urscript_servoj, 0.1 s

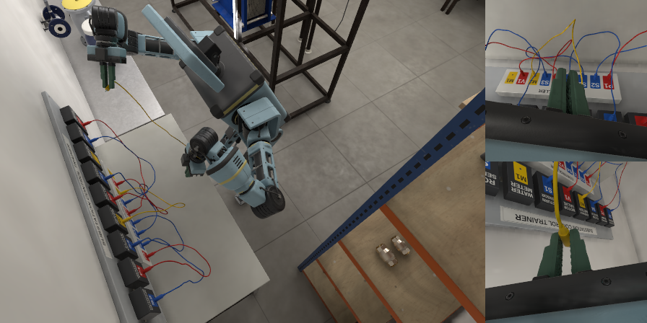R joints 137 16 -45 82 89 -97 19, 493 -14 1379, 43 59 -68, -81 59 0, 12. L joints 117 70 -45 130 103 -107 46, 387 309 1153, 38 -11 -92, 26 97 -1, 3. Torso joints 409. Base. Camera 444 824 2128, -23 -41 -88, -86 50 -1
servoj([2.3965, 0.2723, -0.7844, 1.4285, 1.5582, -1.6989, 0.3349]) # right
rq_move(228) # right
servoj([2.0347, 1.2201, -0.7837, 2.2620, 1.7995, -1.8748, 0.8113]) # left
rq_move(248) # left
set_torso([0.409])
set_base([0.000, 0.000, 0.0000])

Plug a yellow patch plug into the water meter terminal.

servoj([2.4292, 0.2662, -0.7866, 1.3886, 1.5628, -1.6897, 0.3180]) # right
rq_move(254) # right
servoj([2.0372, 1.2191, -0.7828, 2.2616, 1.8010, -1.8767, 0.8124]) # left
rq_move(240) # left
set_base([0.000, 0.000, -0.0002])
